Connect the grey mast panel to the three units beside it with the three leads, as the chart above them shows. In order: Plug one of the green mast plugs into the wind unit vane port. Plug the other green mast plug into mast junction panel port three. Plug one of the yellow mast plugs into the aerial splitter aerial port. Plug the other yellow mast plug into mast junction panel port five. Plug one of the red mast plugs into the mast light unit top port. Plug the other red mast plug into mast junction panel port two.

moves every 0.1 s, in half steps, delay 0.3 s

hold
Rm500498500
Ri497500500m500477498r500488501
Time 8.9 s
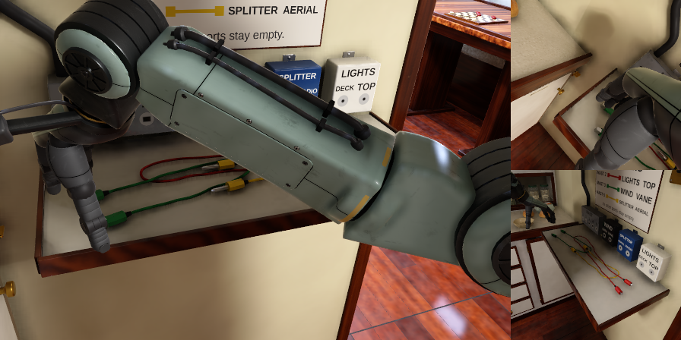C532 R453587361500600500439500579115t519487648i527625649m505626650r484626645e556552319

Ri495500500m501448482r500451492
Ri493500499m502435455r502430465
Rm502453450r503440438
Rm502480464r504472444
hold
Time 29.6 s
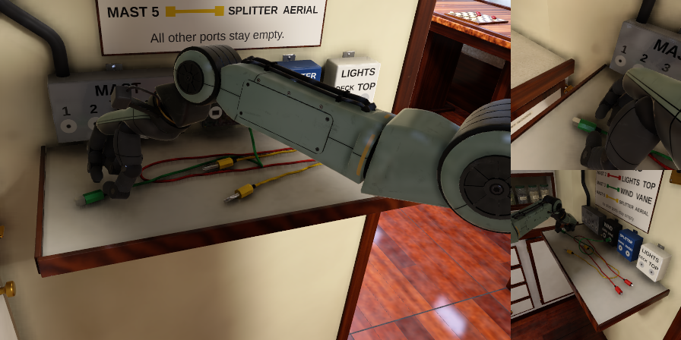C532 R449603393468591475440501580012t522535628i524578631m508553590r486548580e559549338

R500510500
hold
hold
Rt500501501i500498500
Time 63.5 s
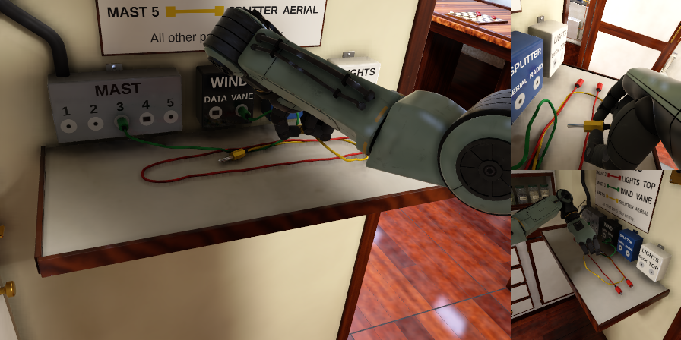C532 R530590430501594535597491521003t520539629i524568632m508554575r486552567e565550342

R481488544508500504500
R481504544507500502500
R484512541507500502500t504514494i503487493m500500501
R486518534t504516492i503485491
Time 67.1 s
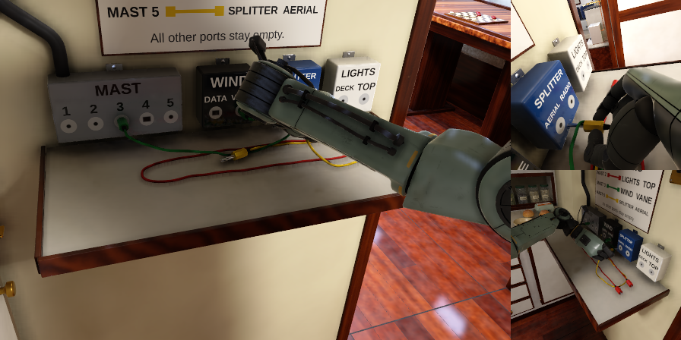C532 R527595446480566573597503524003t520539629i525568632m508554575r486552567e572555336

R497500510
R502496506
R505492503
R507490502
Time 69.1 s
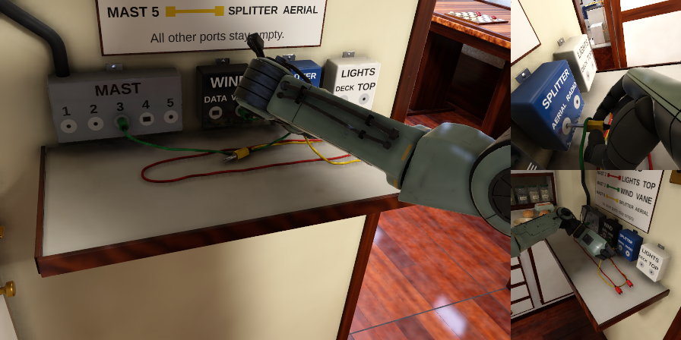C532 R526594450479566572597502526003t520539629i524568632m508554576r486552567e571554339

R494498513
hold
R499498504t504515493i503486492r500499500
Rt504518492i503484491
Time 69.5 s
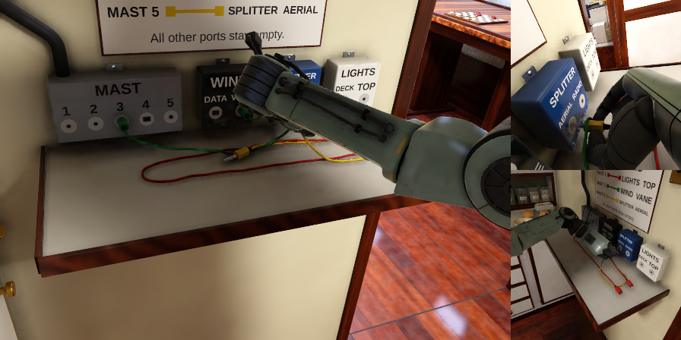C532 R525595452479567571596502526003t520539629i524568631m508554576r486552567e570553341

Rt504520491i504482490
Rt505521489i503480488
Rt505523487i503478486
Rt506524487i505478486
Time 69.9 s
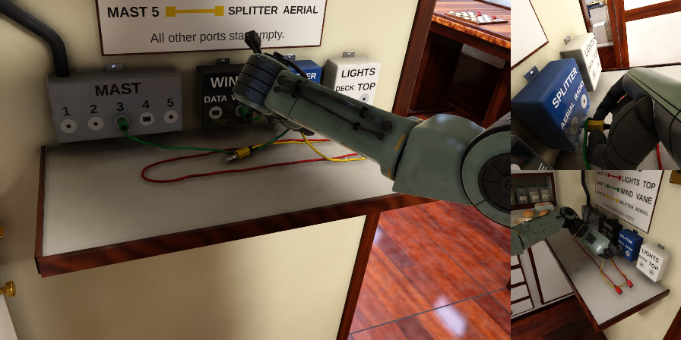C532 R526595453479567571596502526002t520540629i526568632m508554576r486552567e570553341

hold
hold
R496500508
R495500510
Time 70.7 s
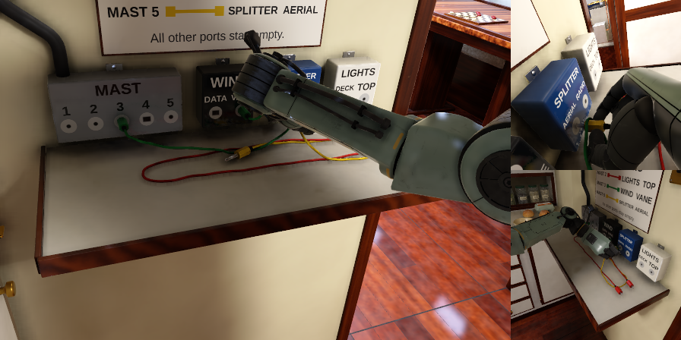C532 R525594454479567571596502526002t519540629i524568631m508554576r486552567e569552342

hold
hold
R497498503
R498498501t505518491i503484490m500499503r500499503
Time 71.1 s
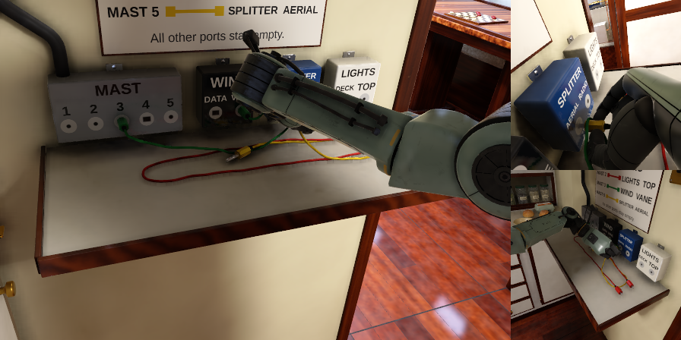C532 R525594454479567571596502526002t519540629i524568631m508554576r486552567e568552342

R499500498t504508496i501496496m500500507r500499506
Rt503500499i499505499m500497510r500497511
R501498496t502499499i498506499m500499510r500498510
R505498490t502499500i498505500m499501510r500499508
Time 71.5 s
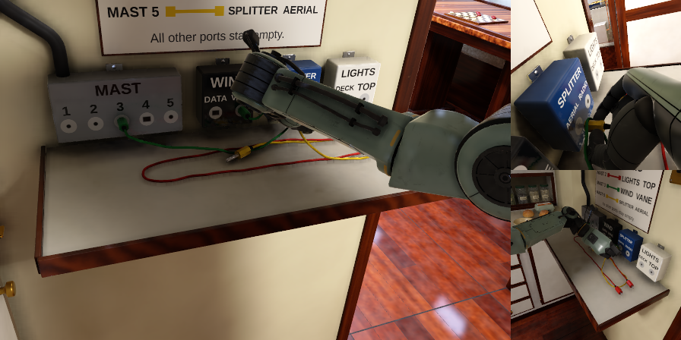C532 R525595454479567571596502526002t520540629i526568631m508553577r486551569e569552342

Rt502499500i499503500m499502509r500500506
Ri499500500m499502507r500500502
Ri500499500m500502505r500500499
Ri500498500
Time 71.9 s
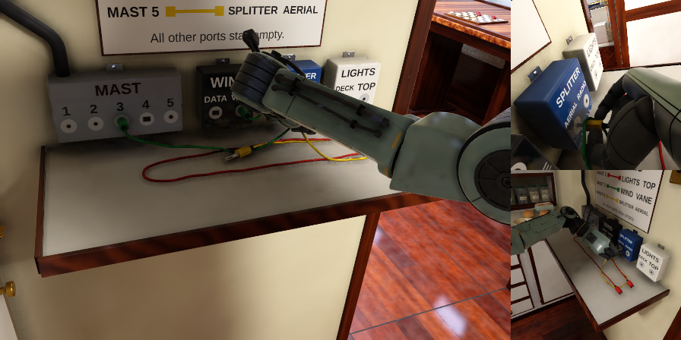C532 R525594453479567571596502526006t522539629i524575631m508552589r486548581e569553341

Rt499501500m500502501
R504502499t499504500i501495499m500501499
Ri501494499
R502504499t500499500
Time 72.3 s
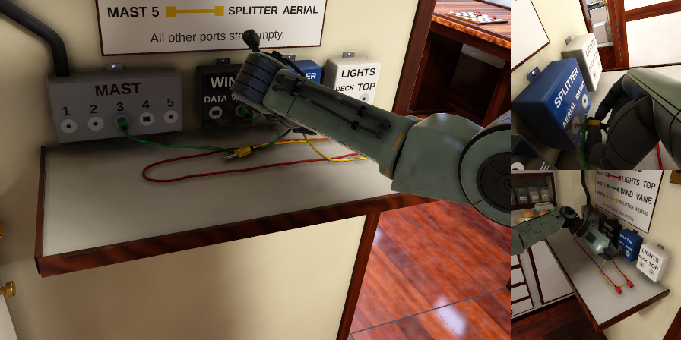C532 R525594453479567571596502526006t523539628i524575631m508552591r486548580e569553341

Ri500499499
Rt501508496i502491495m500500499r500500498
Rt502517492i503484491m500500496r500500496
R499502504t502522488i504479487
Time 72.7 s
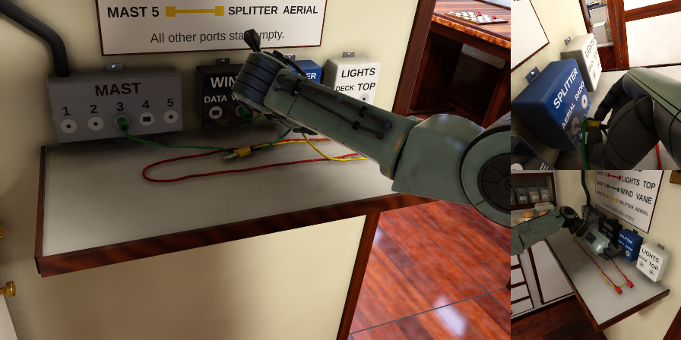C532 R525594452479567571596502526005t522539629i524573632m508552589r486548580e570553341

R498500507m500500496r500500496
R498500511t502521489m500500496r500500497
R495500516r500500497
R494500519m500500496r500501497
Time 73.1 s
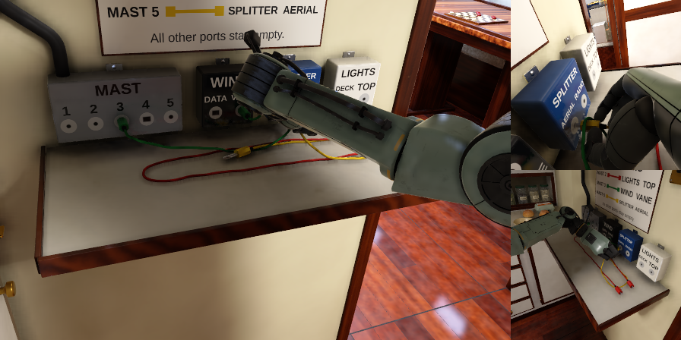C532 R525594452479567571596502526002t523541628i525571631m508553585r486548577e569553341

R493500522m500500496r500501497
R493500523r500501497
R491500524m500500497r500501497
R492500526m500501497r500501497
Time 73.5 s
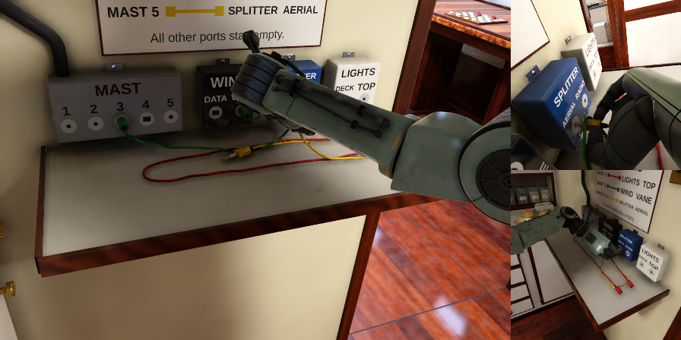C532 R525594453479567571596502526002t521542627i525571631m508553580r486549572e569552342

R490500527
R491500524r500501498
R492500526i503480488
R493500523
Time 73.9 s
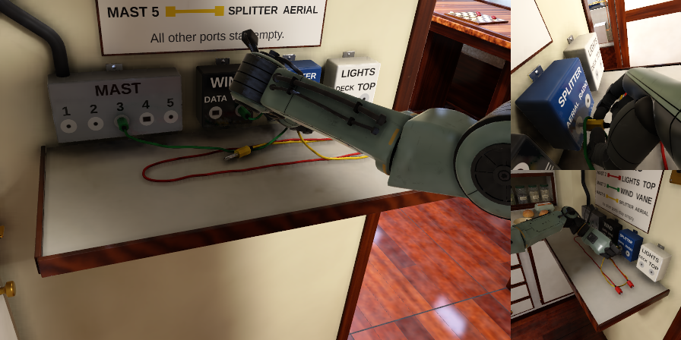C532 R524594454479567571597502526001t520542626i525571630m508553577r486551569e568551343

R494500519
R497500516t506519491
R498500513500500500500
hold
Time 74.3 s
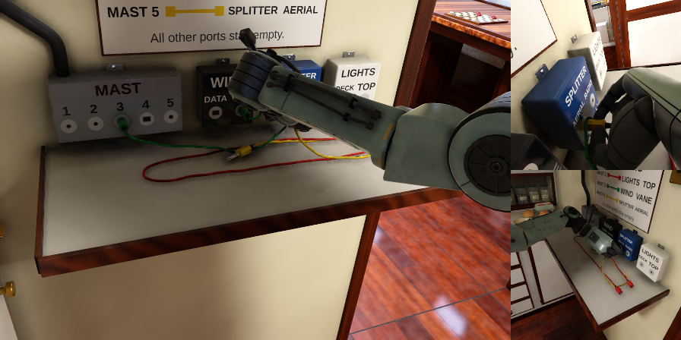C532 R523594457479567572596502526001t519542626i524571630m508554576r486551567e567550345

hold
R498500507
R501500502
R501500497
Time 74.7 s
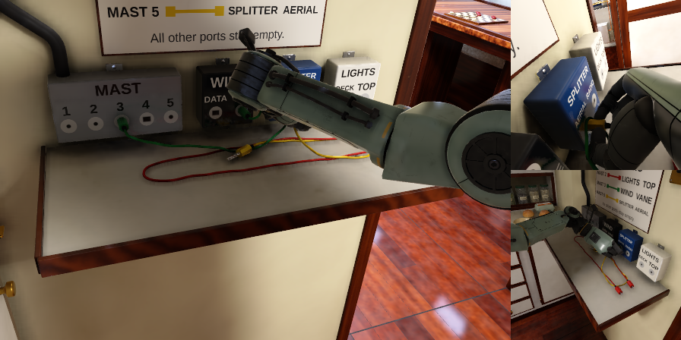C532 R523594457479567572596502527001t519542626i524571630m508554576r486551567e566550345

R503500495
R503500495
hold
Rt505521490i504480488
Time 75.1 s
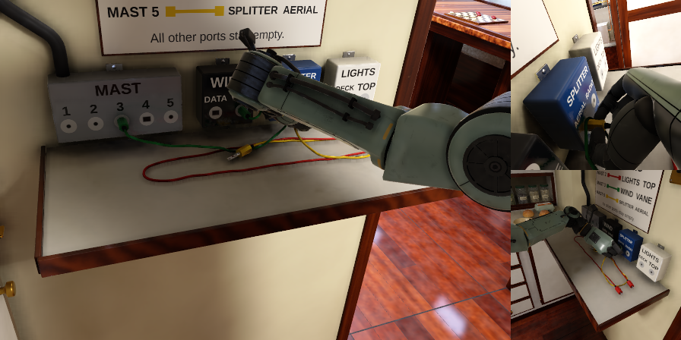C532 R523594457479567572596502527001t520542627i524570630m508554576r486551567e567550344

hold
hold
hold
R502500499t503514493i502486491m500499503r500499503
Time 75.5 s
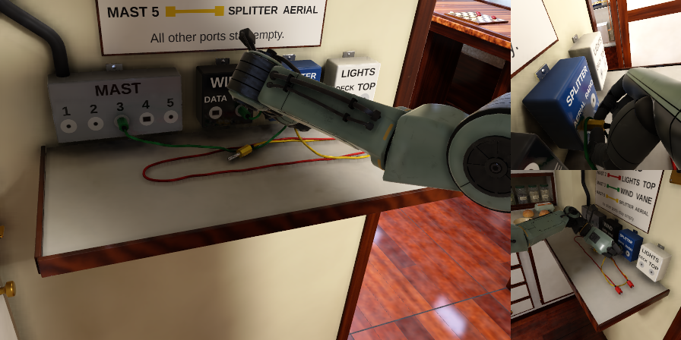C532 R523594456479567571596502527001t521542628i525571631m508554576r486551567e567550344

Rt502502499i500498497m500500507r500499506
R501500497t502493502i499506499m500497510r501496509
R504498492496500499500t502492502i499508500m500499510r501497509
R505496490491500499500t502492501i499508500m500501509r500499509
R504494488486500496500i499504500m500502508r500501504
R505492484484500495500t501496500i499500500
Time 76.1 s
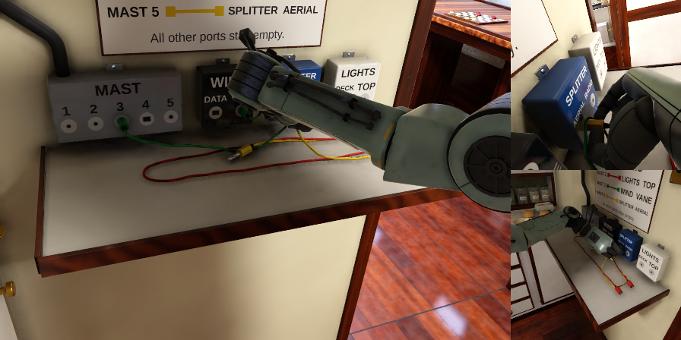C532 R524594456479567571596502527004t522539628i524574630m508551584r487548575e567551344

R504492486486500496500r500500499
R502494489489498498500t500498500i500499500m500500498
Rt499499500i500499500
hold
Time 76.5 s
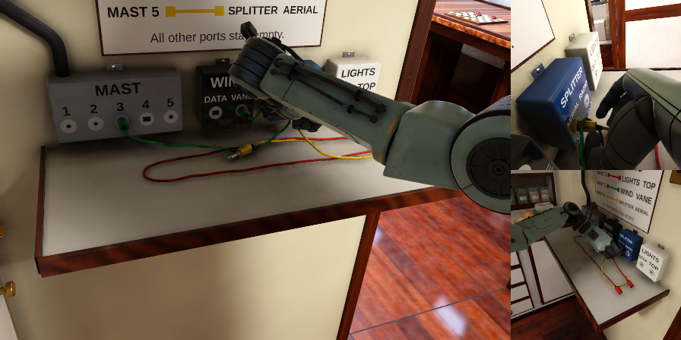C532 R525593452481576563596502526014t523533629i523579630m508553593r487549580e568551344

Rt499500500m500500499
hold
R499498498t500501500
R502496493
R504494488
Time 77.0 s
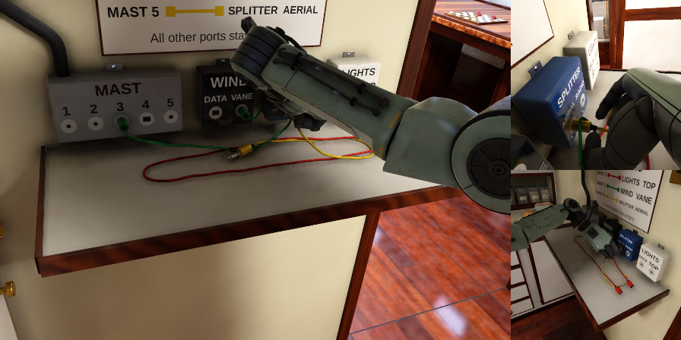C532 R525593451481577560596502527013t522534629i523578630m508553590r487548580e568551344

R509488478
R514478466
R514472461499498498500t500501500
R512470462499492496500
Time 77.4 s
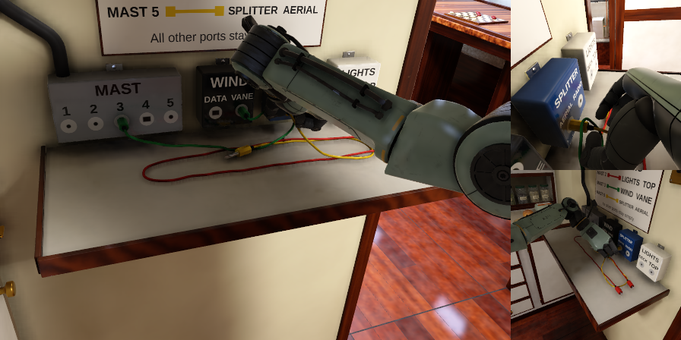C532 R526591448481577560596502527012t522534629i523578630m508553590r487548580e569552341

R504478469499484496500
R499488477498476494500
R495498485496470493500
R492504490496466493500
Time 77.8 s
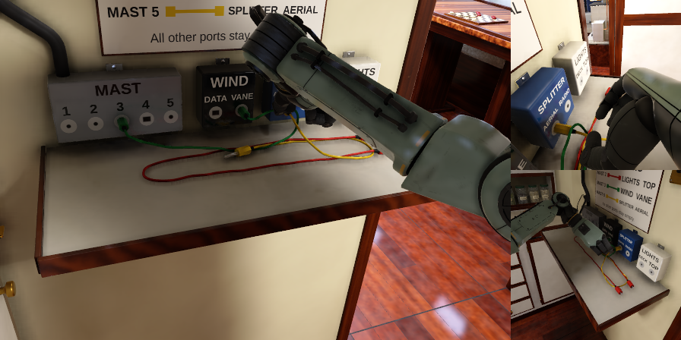C532 R528585440479578558594501534012t522535629i523578630m508553590r487548580e575557335

R491506492497466492500
R489506493497466492500
R489506491496464493500
R490506491496464493500
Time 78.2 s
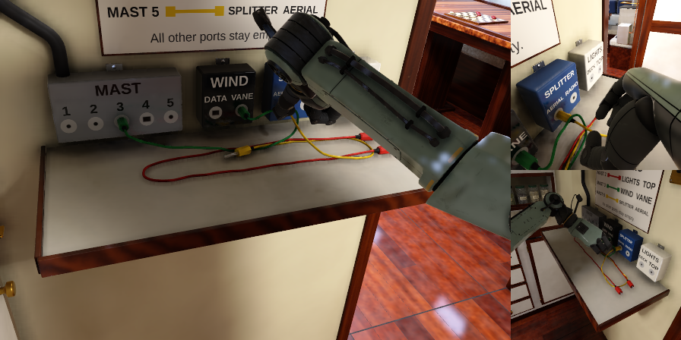C532 R526586437469582548581496558011t522535629i523578630m508553590r487548580e581560330

R491508492497466492500
R489506493497466492500
R489508491496466493500
R489506491496464493500
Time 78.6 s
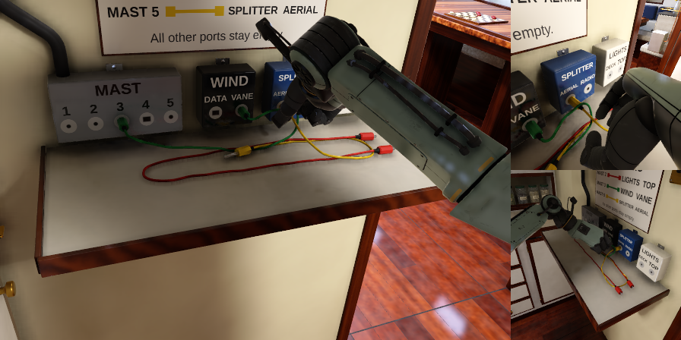C532 R524587435463585538565494576011t522535629i523578630m508553590r487548580e586562327

R489506493496464493500
R489506493496466495500
R489506491496466495500
R489506491496466493500
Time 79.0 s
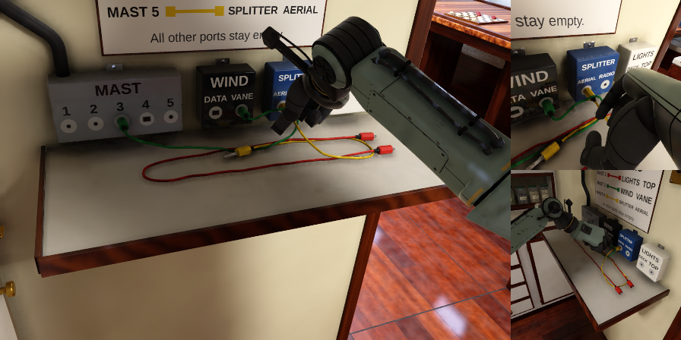C532 R521589432460588524541494591011t522535629i523578630m508553590r487548580e589562325

R489506491497464492500
R487508492497464492500
R487508492496466493500
R487506494496466493500
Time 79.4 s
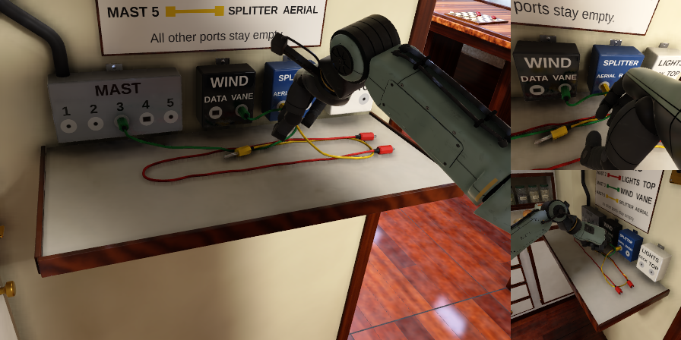C532 R518591430460591511515495599011t522535629i523578630m508553590r487548580e590562326

R489506493496468493500
R492504494496474495500
R494502496497482497500
R497502497499490498500
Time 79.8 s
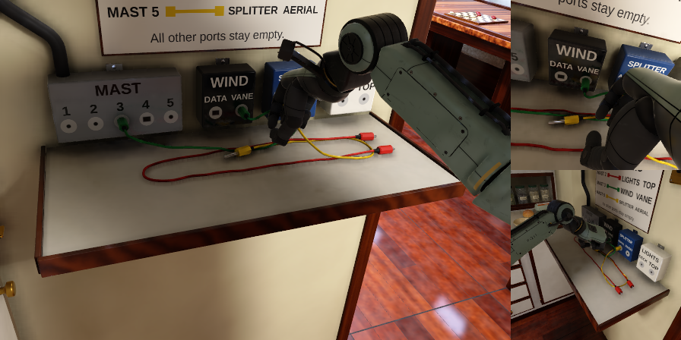C532 R515592428464593498489498599011t522535629i523578630m508553590r487548580e589562330

R497500499499494498500
hold
hold
hold
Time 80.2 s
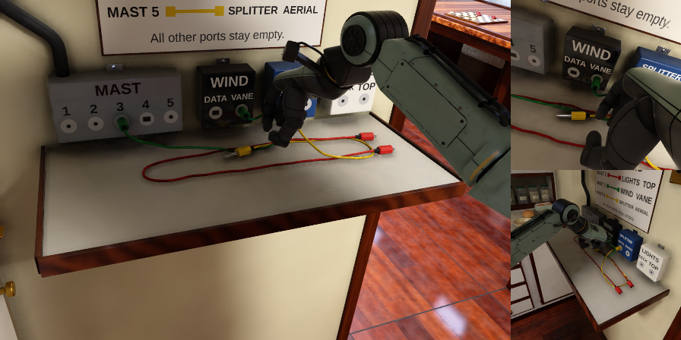C532 R514593427467594493479500598011t522535629i523578630m508553590r487548580e589561331

R496502499501496497500t500503500i500497500
R489504499504490492500t500503499i501496499m500500498r500500499
R480508498506482487500t500501500i500499500m500500499r500500499
R474510498509476484500t500500499i500498499
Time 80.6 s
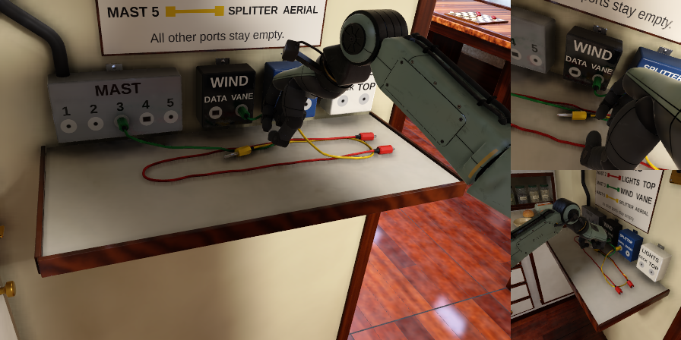C532 R514593427468594493478500597011t522535629i523577630m508553590r487548580e589561332

R472510497509472484500t500505498i501494498m500500498r500501498
R470510498509470482500t500501500i500500501m500500501r500500501
R472510497511472482500t500502500i500498500m500500499r500500499
R471510495511472482500t500498502i499504502m500500502r500500501
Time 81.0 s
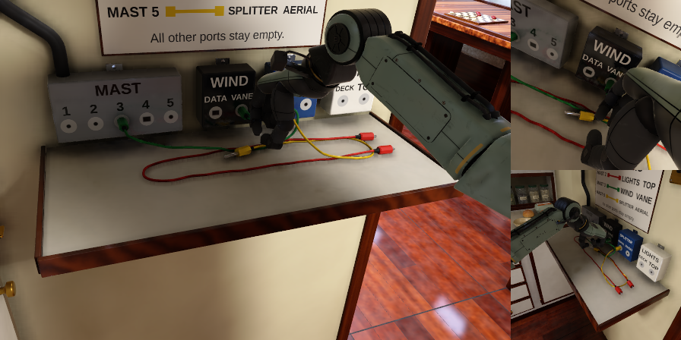C532 R509595426480598494461497592006t522538628i524573629m508553589r487548579e585559335

R471512495509472482500i500502500r500500501
R472512497509472482500
R476514504508476487500t500499500i500501500
R479518511507484489500
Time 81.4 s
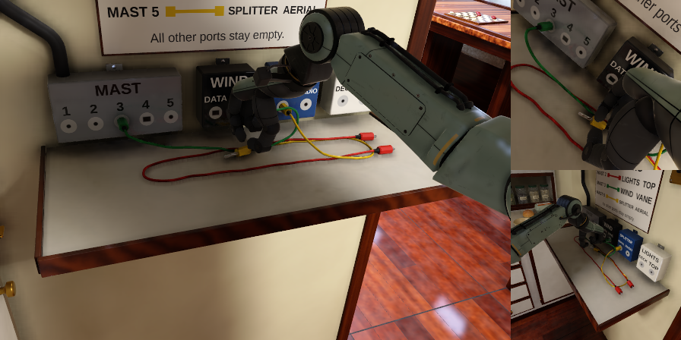C532 R504598426495600499441498581006t522539629i524574631m508553590r487549579e580557338

R483522518504492494500
R489526525
R496528520500498500500
R498526511
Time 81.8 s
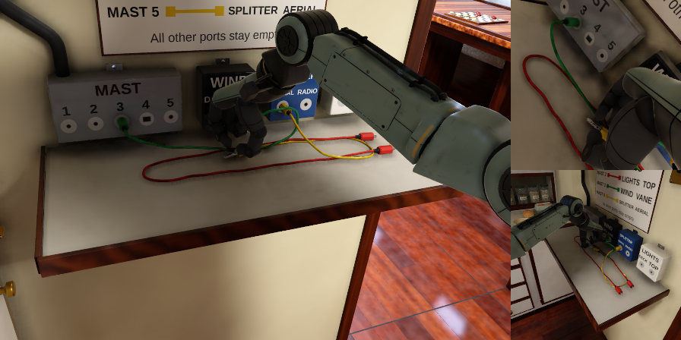C532 R499602428504600503431500572007t522538629i524575630m508553590r487548580e576555342

R499520504
R500512500
hold
hold
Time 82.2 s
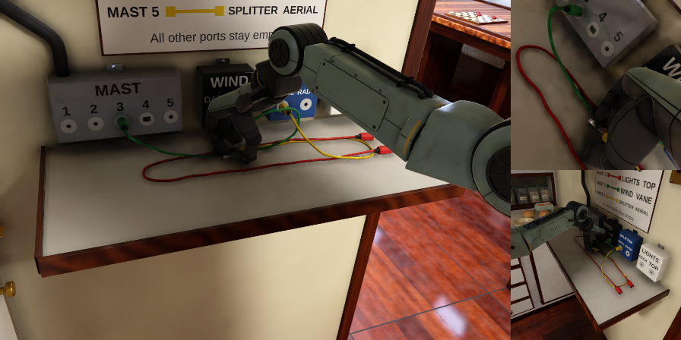C532 R498607431504600503430500572007t522538629i524574630m508553590r487548580e574553344

R502506499t500503500i500498501
R502504499t500505500i500496501
hold
Rt500503500i500496501
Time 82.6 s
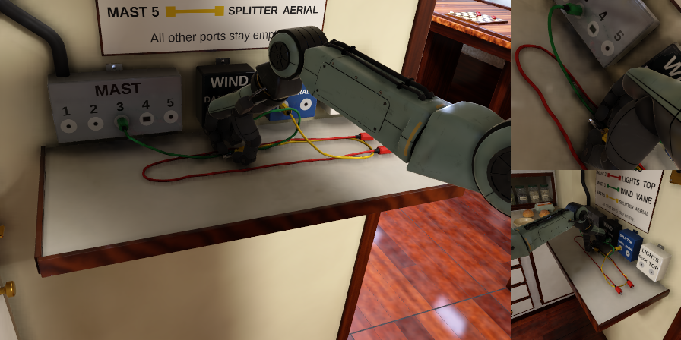C532 R498607432503600504430500572006t522538629i524574629m508553590r487548580e574553344

Rt500502500i501496501
R503504497t500502500i500498500
R501504496t500503500i500501500
R496502493t500504500
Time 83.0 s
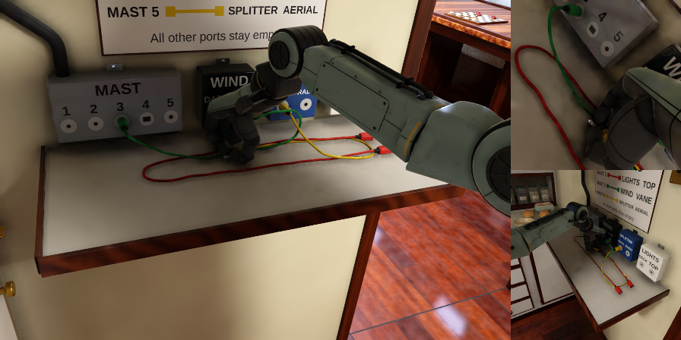C532 R498607432503600504430500572000t522543629i524570631m508553590r487548580e574553344

R485500486t500504500
R473498477t500504500
R465498472t500504500
R461500471t500504500
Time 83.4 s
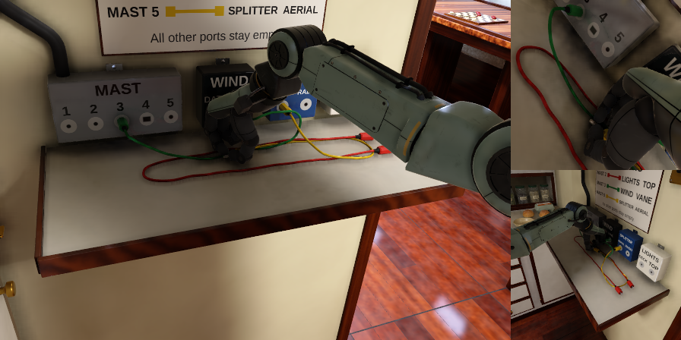C532 R497607430504600504430500572000t522547629i524571630m508553590r487548580e574553344

R458500470t500504500
R458500470t500504500
R469500477t500500499i500498499m500500499
R477500482t501502497i501495498m500500497r500500498
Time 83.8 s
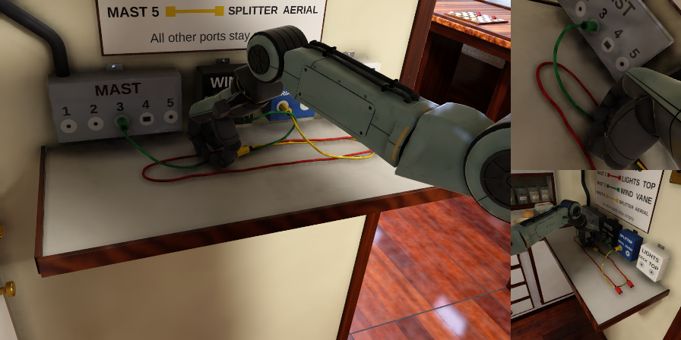C532 R488607424504600504430500572000t523552629i524571630m508553590r487548580e570553342

R487498492t501505496i501492497m500499496r500500496
Rt501508496i501492497m500500496
Rm500500496r500500496
Rm500500496r500500497
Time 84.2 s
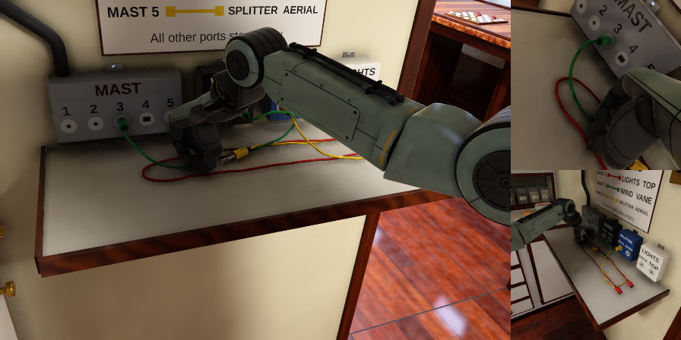C532 R483607420504600504430500572000t523552628i525569630m508553587r487548578e568552341

Ri501492496m500500496r500500497
Rr500500497
Rt500499504i500499504m500500501r500501500
Rt498478515i496516514m500499504r500500504
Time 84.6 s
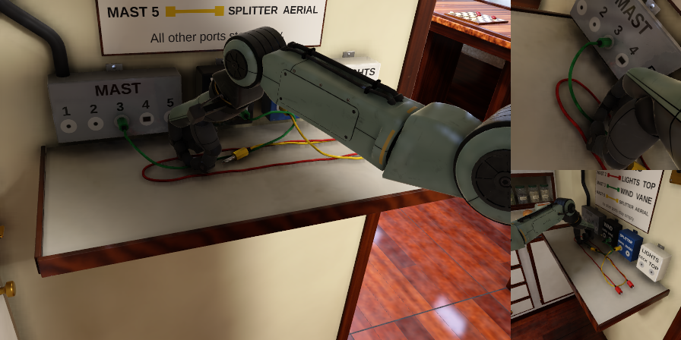C532 R483607420504600504430500572000t522552629i524569630m508553582r487548573e568552341

Rt497462518i495530517m500498505r500500507
Rt498462514i496533514m500499505
R505518496t498465507i497529507m499501505r500500503
Rt499471502i499522502
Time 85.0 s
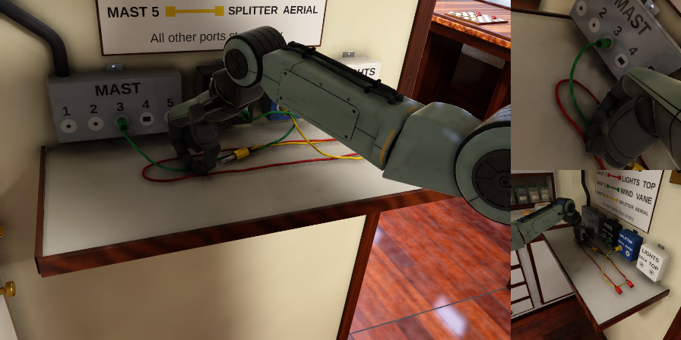C532 R482605421503600504430499572007t521539641i522578642m508552585r487548576e568552341

Rt499473501i500513500
Rt498474500i500498500
R511528490t499495502i501488501m500500499
R510526492t500515500i501476500m501500496r500500497
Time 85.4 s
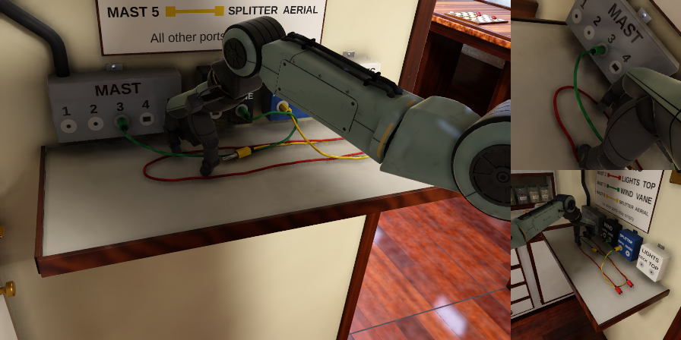C532 R481603421503600504431500572045t520517647i519610649m507552590r487548579e567551342

R511522494t502533497i503466498r500500496
R512516498t502532495m500500496
R516504503500500500500t502515495i502490499m500500496r500500497
R520486504498502501500t500493499i500509502m500500496r500500497
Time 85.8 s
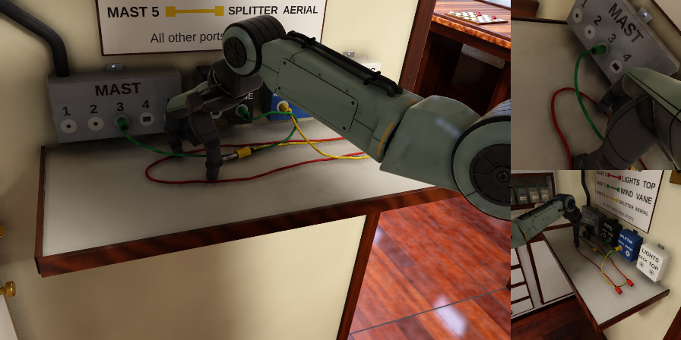C532 R482603420503600504431500572035t519518648i520592649m508553587r487549577e567551342

R531472504496504501500t497474504i498527501m500500503r500500505
R542468505494506502500t497478504i498520500m500500507
R551472506491508503500i499510499r500500505
R554474509489510504500
